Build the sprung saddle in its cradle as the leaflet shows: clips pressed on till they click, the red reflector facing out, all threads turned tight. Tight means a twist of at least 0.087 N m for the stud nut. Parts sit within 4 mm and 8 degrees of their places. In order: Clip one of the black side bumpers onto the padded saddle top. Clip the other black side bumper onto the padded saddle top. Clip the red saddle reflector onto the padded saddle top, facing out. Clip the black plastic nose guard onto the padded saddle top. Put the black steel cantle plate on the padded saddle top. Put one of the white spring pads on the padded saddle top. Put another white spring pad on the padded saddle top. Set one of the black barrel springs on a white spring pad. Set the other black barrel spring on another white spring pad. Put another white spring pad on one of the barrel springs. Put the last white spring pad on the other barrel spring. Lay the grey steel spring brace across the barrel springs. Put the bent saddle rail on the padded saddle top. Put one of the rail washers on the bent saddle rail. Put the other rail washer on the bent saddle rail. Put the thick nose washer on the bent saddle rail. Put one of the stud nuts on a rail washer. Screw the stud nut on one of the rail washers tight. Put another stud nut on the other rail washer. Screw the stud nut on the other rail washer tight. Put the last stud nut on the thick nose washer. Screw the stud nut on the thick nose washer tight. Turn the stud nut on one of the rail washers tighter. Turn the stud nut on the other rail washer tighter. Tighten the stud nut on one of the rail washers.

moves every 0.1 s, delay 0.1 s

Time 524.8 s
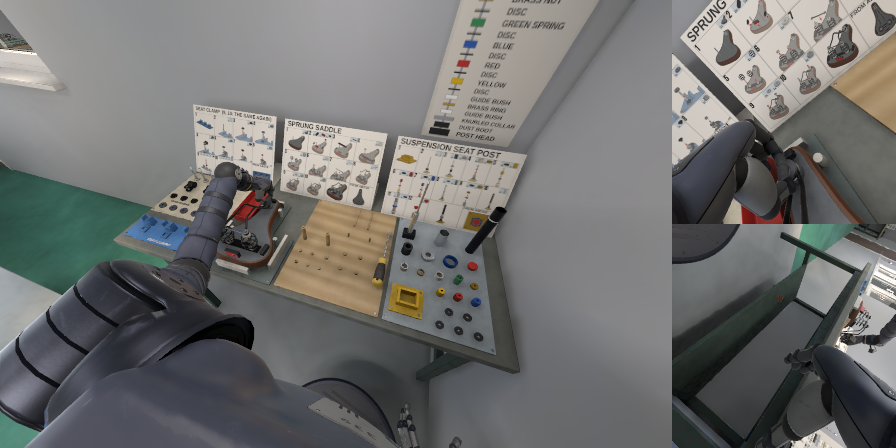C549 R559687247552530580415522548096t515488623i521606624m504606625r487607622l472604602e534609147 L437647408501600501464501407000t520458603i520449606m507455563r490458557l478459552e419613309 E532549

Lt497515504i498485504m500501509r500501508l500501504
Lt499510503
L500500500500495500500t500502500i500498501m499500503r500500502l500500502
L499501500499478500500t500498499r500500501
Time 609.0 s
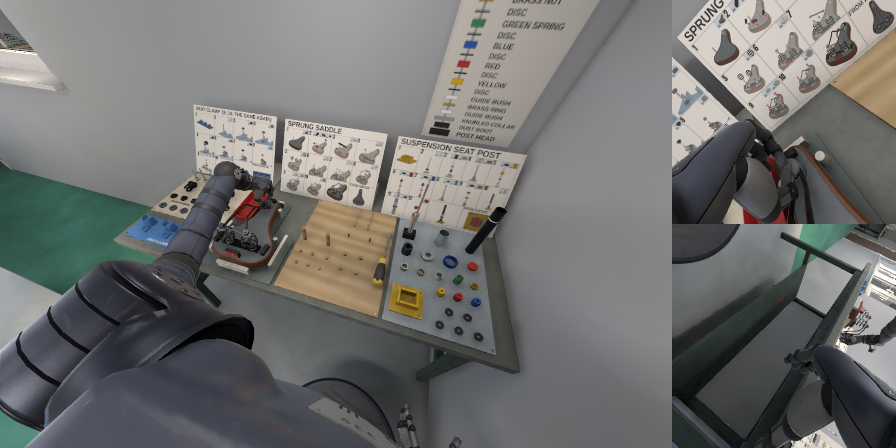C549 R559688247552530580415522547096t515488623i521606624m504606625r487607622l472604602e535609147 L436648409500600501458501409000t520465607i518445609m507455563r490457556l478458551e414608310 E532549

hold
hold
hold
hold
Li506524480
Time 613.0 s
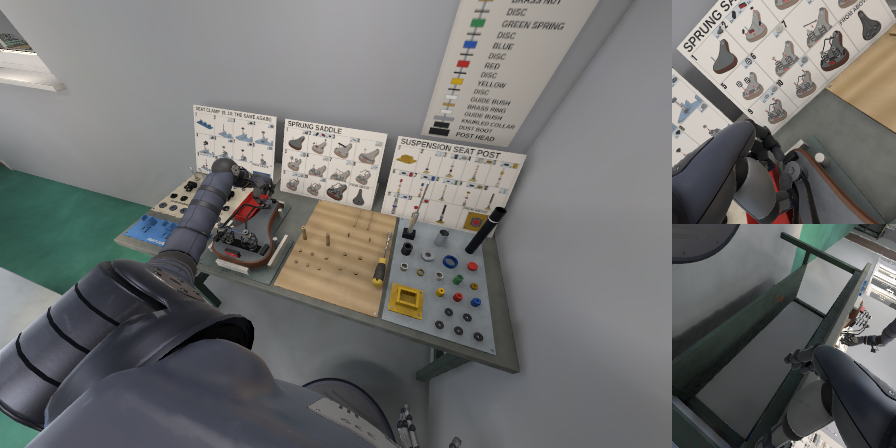C549 R559688247552530580415522548096t515488623i521606624m504606625r487607622l472604602e534609147 L437645409500600500457500410007t517469607i518437608m507457574r490460566l479460559e413608310 E532549

hold
hold
L499492499
L498484496500499500500
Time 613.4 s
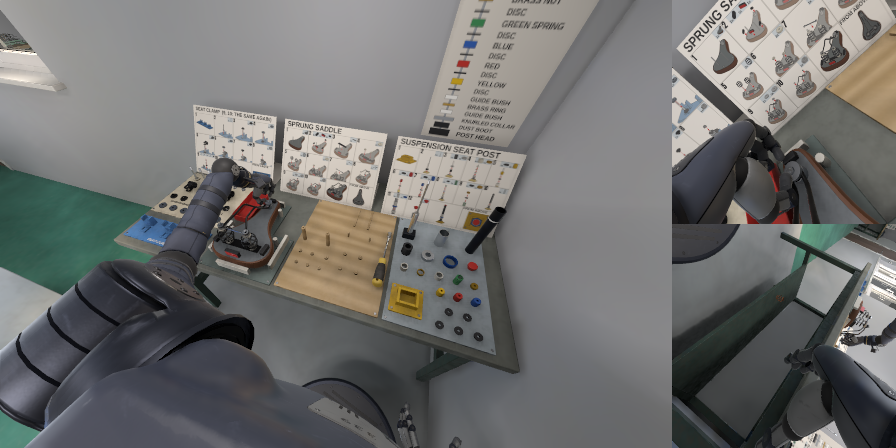C549 R559688247552530580415522548096t515488623i521606624m504606625r487607622l472604602e534609147 L437644409500600500457500410007t517469607i518437608m507457574r490460566l479460559e413607310 E532549

L495476489
L492472481500498500500
L492472469499498500500
L493476458499497500500
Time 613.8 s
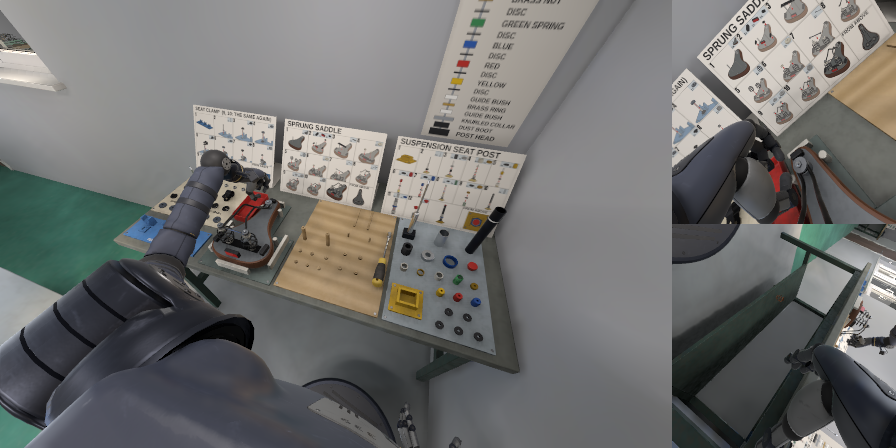C549 R559688247552530580415522548096t515488623i521606624m504606625r487607622l472604602e534609147 L434633401500600501459500409007t517469607i518437608m507457574r490460566l479460559e406606304 E532549

L495481451499497500500
L497487448499497500500
L498492447499497500500
L499495448499497500500e499515458
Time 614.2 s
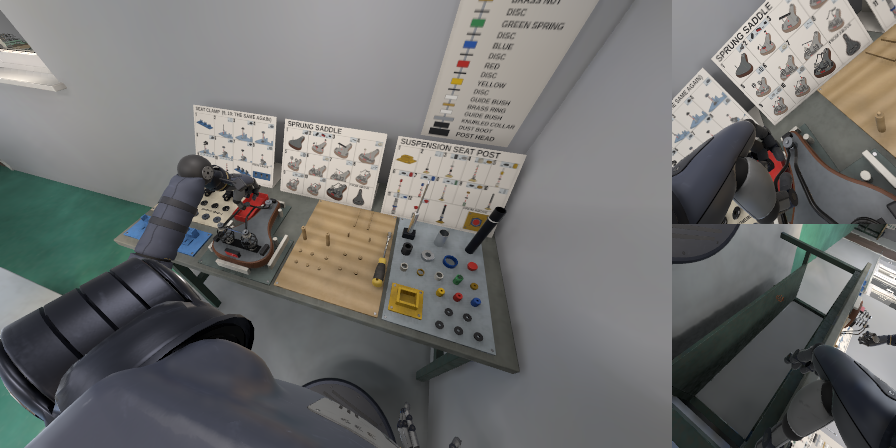C549 R559688247552530580415522548096t515488623i521606624m504606625r487607622l472604602e534609147 L432627379500600501464501407007t517469607i518437608m507457574r490460566l479460559e401610287 E532549

L500499452499497500500
L501503459
L501507471499499500500
L501510483
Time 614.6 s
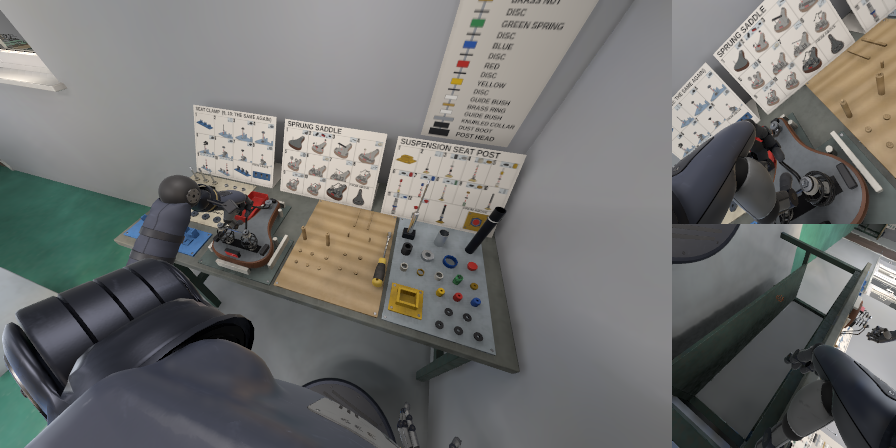C549 R559688247552530580415522548096t515488623i521606624m504606625r487607622l472604602e534609147 L432627362499600501467500406007t517469607i518437608m507457574r490460566l479460559e402615272 E532549

L500507492499499500500
L500503498
hold
hold
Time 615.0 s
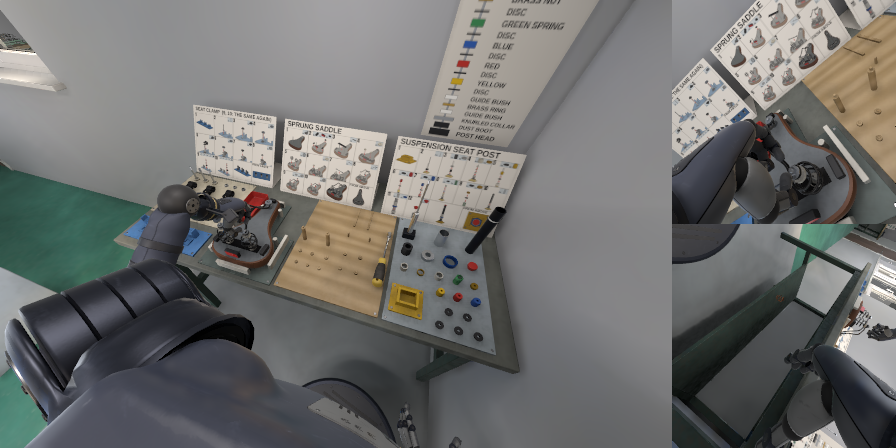C549 R559688247552530580415522548096t515488623i521606624m504606625r487607622l472604602e534609147 L432629360499600500468500405007t517469607i518437608m507457574r490460566l479460559e402616269 E532549

L501505500500500499500t500499500
L501509499t501496498i501504498r500500499
L500510499t500498500i500502500r499500500
L500507500t501496498i501505498m500500499r500500499l500500499
